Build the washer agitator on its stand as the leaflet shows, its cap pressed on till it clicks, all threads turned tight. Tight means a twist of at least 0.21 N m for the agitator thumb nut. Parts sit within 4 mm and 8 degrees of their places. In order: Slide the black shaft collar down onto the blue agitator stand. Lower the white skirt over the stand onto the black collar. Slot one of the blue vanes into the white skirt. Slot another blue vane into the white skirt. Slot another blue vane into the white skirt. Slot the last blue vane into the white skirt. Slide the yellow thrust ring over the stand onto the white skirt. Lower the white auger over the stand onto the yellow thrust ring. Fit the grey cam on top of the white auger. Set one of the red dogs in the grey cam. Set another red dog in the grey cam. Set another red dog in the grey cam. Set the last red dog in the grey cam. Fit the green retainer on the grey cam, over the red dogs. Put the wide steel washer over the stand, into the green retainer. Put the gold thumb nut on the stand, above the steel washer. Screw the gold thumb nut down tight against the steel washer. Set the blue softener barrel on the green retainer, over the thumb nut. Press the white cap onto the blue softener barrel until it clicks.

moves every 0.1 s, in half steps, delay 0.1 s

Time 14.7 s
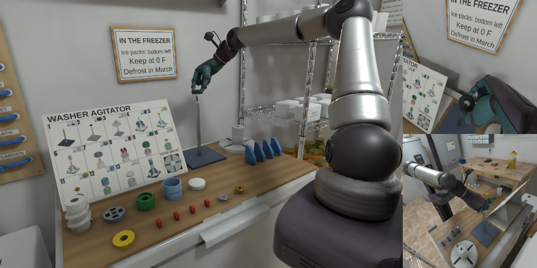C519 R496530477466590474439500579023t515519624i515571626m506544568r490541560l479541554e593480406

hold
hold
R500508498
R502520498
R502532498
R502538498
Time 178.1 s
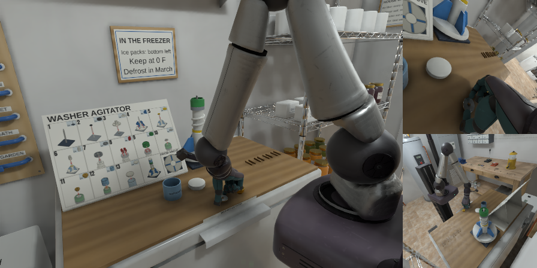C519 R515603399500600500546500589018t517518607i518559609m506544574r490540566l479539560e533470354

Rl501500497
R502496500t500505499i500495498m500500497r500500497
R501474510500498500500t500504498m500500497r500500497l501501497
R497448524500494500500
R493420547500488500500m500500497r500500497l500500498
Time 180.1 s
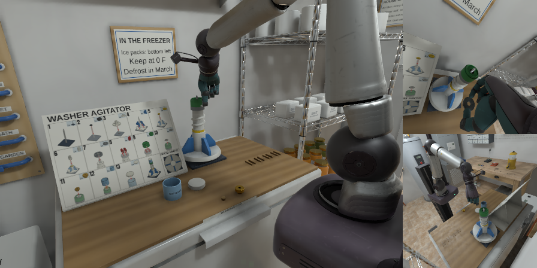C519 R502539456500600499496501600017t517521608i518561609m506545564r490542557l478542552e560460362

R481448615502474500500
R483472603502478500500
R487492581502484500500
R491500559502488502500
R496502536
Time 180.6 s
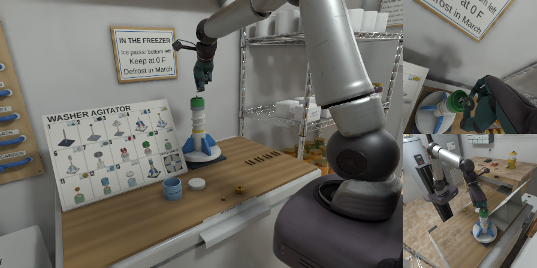C519 R498532477500600499481501598017t517521607i518561609m506545564r490542557l478542552e553465375

R498502518
Rt498503498i501493496r500501500
R502500500500500500500
hold
hold
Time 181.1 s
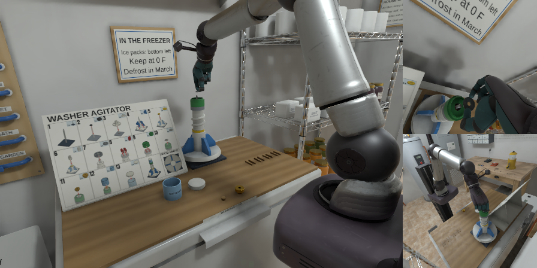C519 R498532480500600500479500598017t516521607i518561609m506545564r490542557l478542552e552466379

hold
R500500498
R498504496500500502500
R497506494500500504500
R495508491499500506500
R495508491499500508500
R495508491499500508500
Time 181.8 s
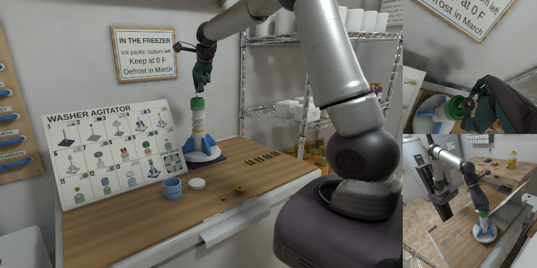C519 R497533480498600499479500598016t516521607i518561609m506545564r490542557l478542552e552466379

R495508493497500508500
R495510493
R497510494497500506500
R498512496
R500512498500500502500
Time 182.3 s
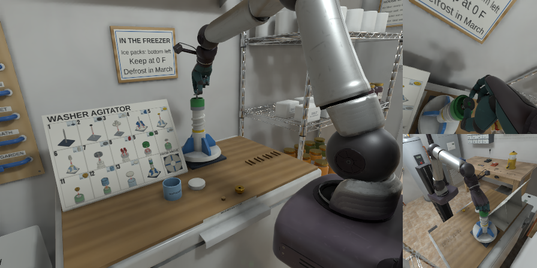C519 R495535478494600498478501598016t516521607i518561609m506545564r490542557l478542552e553466379

R502498498
hold
hold
hold
hold
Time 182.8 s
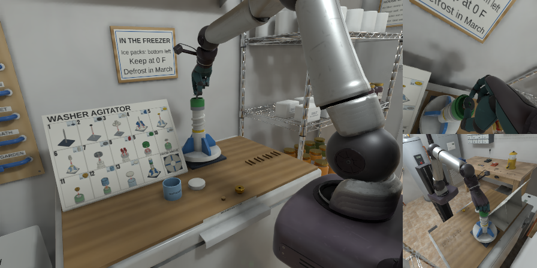C519 R495536478493600498479501598017t516522607i518561609m506545564r490542557l478542552e553466379

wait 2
R502500500
R500500502
R500500500502502500500
R500500498
R501500494
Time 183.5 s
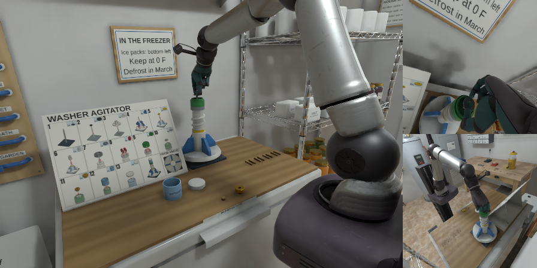C519 R495536478493600499479500598016t516522607i518561609m506545564r490542557l478542552e553466379

R503500494500500500500
R504500496
R506498499
hold
R506498501
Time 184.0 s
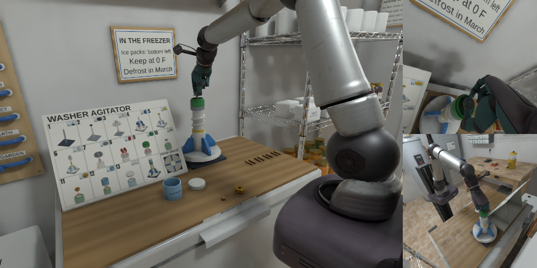C519 R495536478493600499479500598017t516522607i518561609m506545564r490542557l478542552e553466378

R506500503
R504500504
hold
hold
hold
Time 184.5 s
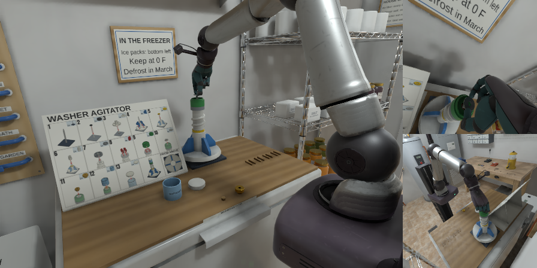C519 R495536478493600499479500598017t516521607i518561609m506545564r490542557l478542552e553466379

hold
R502502498
R500504498
R500506496t500502498
R500510496
R500512496
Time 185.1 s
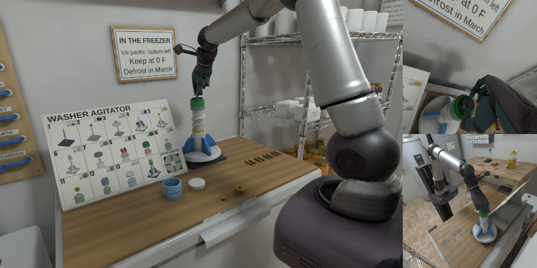C519 R495536478493600499479500598017t516521607i518562609m506545564r490542557l478542552e553466379

R500514498
R502498498
hold
R500498498
hold
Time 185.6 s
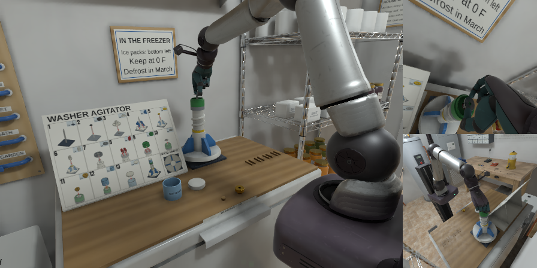C519 R495536478493600498479500598016t516522606i518561609m506545564r490542557l478542552e553466379

hold
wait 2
R500500500
hold
R498500500
hold
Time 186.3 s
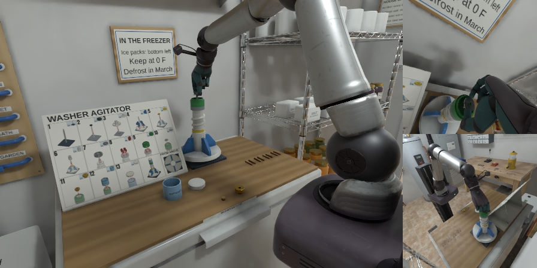C519 R495536478493600498479500598016t516521606i518561609m506545564r490542557l478542552e553466379

R498500498
R500500496
hold
R503500494
R503500494
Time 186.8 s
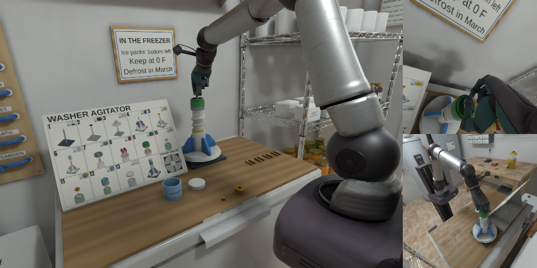C519 R495536478493600498479500598016t516521606i518561609m506545564r490542557l478542552e553466379

R507498495
hold
R506498497
R508500499500498500500
hold
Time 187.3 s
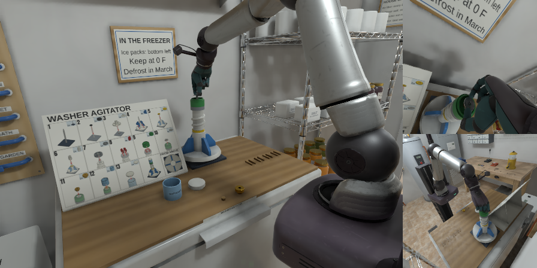C519 R495536478493600499479500598016t516522606i518561609m506545564r490542557l478542552e553466378

R508500501
hold
R508500503
R508500505
R506500505
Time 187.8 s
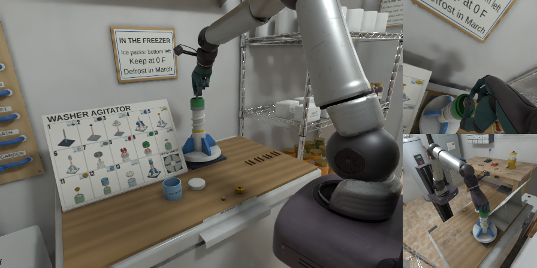C519 R495536478493600498478500598016t517522606i518561609m506545564r490542557l478542552e553466378

hold
R504500504
R502500504
hold
hold
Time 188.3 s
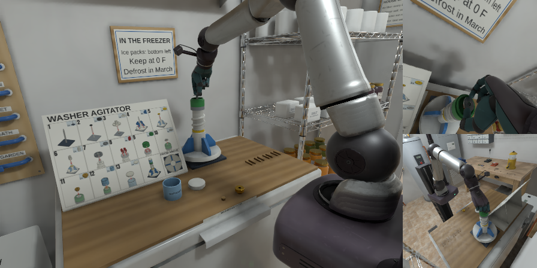C519 R495536478493600498478500598017t517521607i518561609m506545564r490542557l478542552e553466379

hold
R504500502
R504502500
R504506498
R504508498
R504510498
R504510498
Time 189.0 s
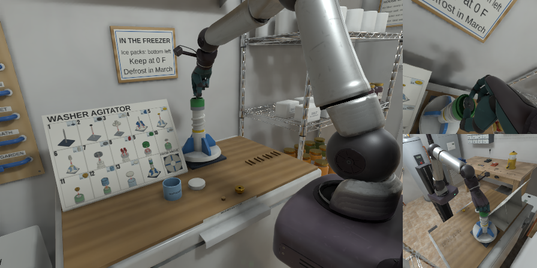C519 R495537478493600498478500598017t517521607i518560609m506545564r490542557l478542552e553466379

R504508498
hold
hold
hold
Rt498502499i501495497
Rt499501500i500498499
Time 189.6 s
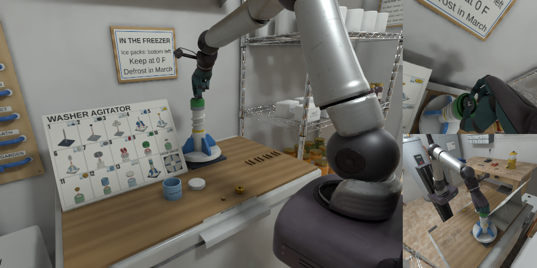C519 R495539478493600498478500598017t517521607i518561609m506545564r490542557l478542552e553466379

Rt500499500i500501500
R502496500t499496500i500503500
R502476500t499495500i499506500
R502456498t498493502i498515499m500499505r500498503l500500502
R502456498t500499500i499512499m500499507r500497504l500498505
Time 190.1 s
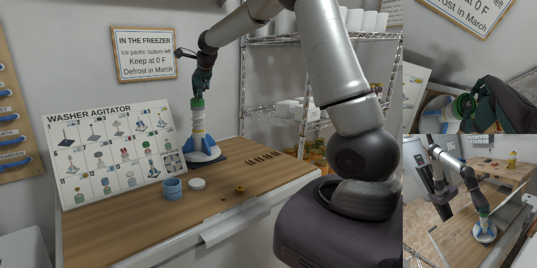C519 R495538478493600498478500598021t517518607i518564609m506545564r490542557l478542552e553466379

Rt500503499i499508499m500499507r500498507l500499504
Rm500500505r500500505
Rm500500503l501499503
Rm500500502r500500502
Rl501499503
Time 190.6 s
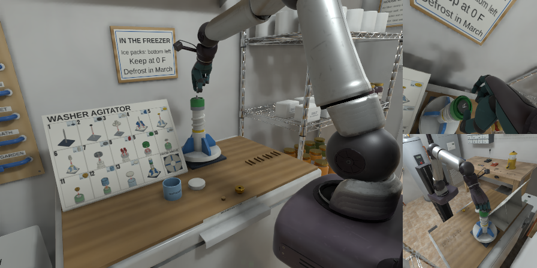C519 R495533478493600498478500598026t516518607i516575608m506543573r490540564l478540557e553466378

R502498498m500500501r500500501l500500501
Rt501498504i500503506m500500505
Rt501491513i501513514m499501521
Rt501480517i505523516m498522542
Rt497473512i506524510m500555545
Rt498479505i506516503m501554530
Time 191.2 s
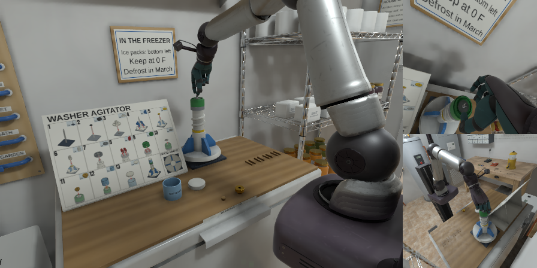C519 R495533478493600498478500598042t517510619i517589622m505545596r490540566l478539559e553466378

Rt499488499m502542509
Rt500496499i502502500m501519500
hold
hold
R510478483500488500500t500508501i500493501m500494500
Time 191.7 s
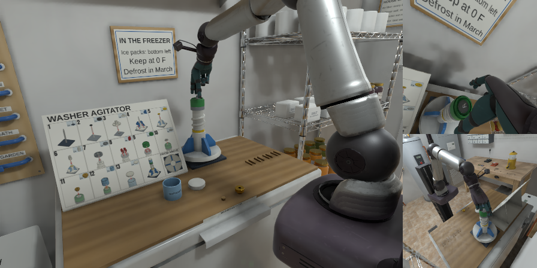C519 R495533478493600498478500598096t515488623i523605624m506606626r490540566l478539559e553466378

R518458464500474500500t500512501i500484501m500488500
R533438435500454500500t500514501i500485501
R544434412500438500500t500512500i500488500m500489500
R552458393502430498500t500512500i500488500m500488500
R555488383502426498500t500513500i500488500m500488500
